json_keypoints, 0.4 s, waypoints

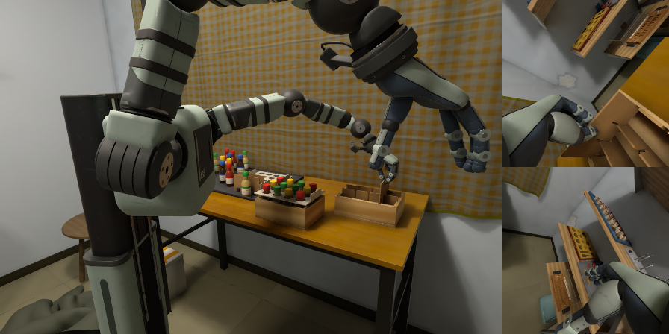R 470 -306 379, 0 0 -100, 100 0 0, 81, tips 13 -10 103, 18 89 104, 3 90 105, -11 90 102. L 671 360 135, 2 2 -100, -88 47 -1, 0, tips 13 -32 105, 21 -43 105, 6 -44 106, -8 -37 47. Base. Camera 310 -656 472, -11 96 -27, 99 10 -4
{"right": {"points": [470.3, -306.3, 499.1, 419.8, -306.3, 379.2, 520.4, -306.4, 379.1], "thumb": [12.5, -10.3, 103.3], "index": [17.8, 89.0, 104.3], "middle": [3.3, 89.6, 105.3], "ring": [-10.5, 89.9, 102.2]}, "left": {"points": [668.2, 357.5, 255.3, 661.8, 365.1, 135.3, 679.4, 355.8, 135.4], "thumb": [13.1, -32.2, 104.8], "index": [20.7, -43.2, 105.3], "middle": [5.9, -43.9, 105.6], "ring": [-8.3, -36.6, 46.6]}, "base": [0.0, 0.0, 0.000]}

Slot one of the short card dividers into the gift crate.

{"right": {"points": [470.4, -306.2, 499.1, 420.0, -306.2, 379.2, 520.6, -306.3, 379.1]}, "left": {"points": [668.3, 357.5, 247.8, 661.7, 365.1, 127.8, 679.6, 355.7, 127.9], "thumb": [14.7, -42.1, 101.8], "index": [18.9, -38.8, 103.5], "middle": [5.2, -39.2, 103.3], "ring": [-8.3, -36.7, 46.7]}, "base": [-0.1, 0.0, 0.000]}
